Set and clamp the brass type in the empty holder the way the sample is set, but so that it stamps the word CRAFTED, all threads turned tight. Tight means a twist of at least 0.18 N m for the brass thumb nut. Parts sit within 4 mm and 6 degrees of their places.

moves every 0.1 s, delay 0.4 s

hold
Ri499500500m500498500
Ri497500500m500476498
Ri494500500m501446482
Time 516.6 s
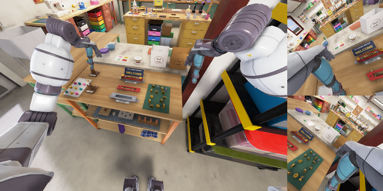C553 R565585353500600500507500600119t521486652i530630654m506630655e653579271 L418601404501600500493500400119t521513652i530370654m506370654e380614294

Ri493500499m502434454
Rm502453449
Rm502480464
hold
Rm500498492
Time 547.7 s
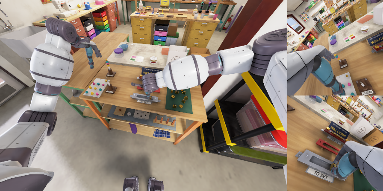C553 R514653366498600493531507595004t521540653i524574655m509555579e607546321 L418601404501600500493500400119t521513652i530370654m506370654e380615293

R500505497506500499500t503513496
R500505497506500499500
R500503498504500499500
hold
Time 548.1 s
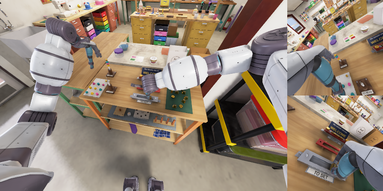C553 R514653366499600495531505595004t521540653i524574655m509555579e606546322 L418601404501600500493500400119t521513652i530370654m506370654e379615293

R500500500
hold
hold
hold
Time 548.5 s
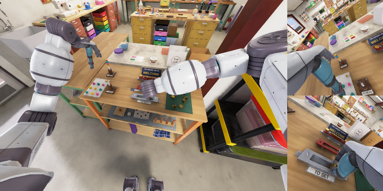C553 R514655365500600503531497595004t522541653i524574655m509555579e605548322 L418601404501600500493500400119t521513652i530370654m506370654e379614293

R500501500t501509498i501491498
Rt500503499i500497499
Rt500499500i500500499
R501500500i500500499
Rt500499500i500501500
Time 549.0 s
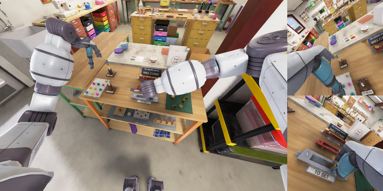C553 R514655365501600503531497595004t522541653i524574655m509555579e605548322 L418601404501600500493500400119t521513652i530370654m506370654e379615293

R500499500t500499500
R500496500t500498500i500501500
R500493500t500498500i500501500
R503486502500499500500
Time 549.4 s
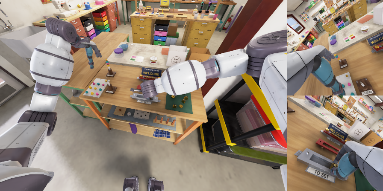C553 R514655365500600503531497595006t522539653i524576654m509555579e605548322 L418601404501600500493500400119t521513652i530370654m506370654e380615293

R507481504500497500500i500502500m500500502
R520481512500491500500m500499509
R533486520499484500500m500498510
R546492527499478500500t499500500m500499509e546479470
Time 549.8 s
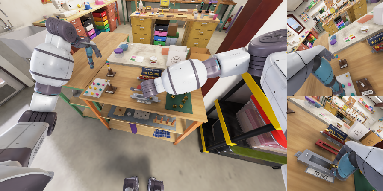C553 R514652365500600503530497595009t522537653i524578655m509555579e607546322 L418601404501600500493500400119t521513652i530370654m506370654e380615293

R552497531499475501500m499500506e548484465
R555499532499474501500i499500500m500500503e550498461
R555500532499474500500m500501502e540497466
R554502531499474500500e525485476
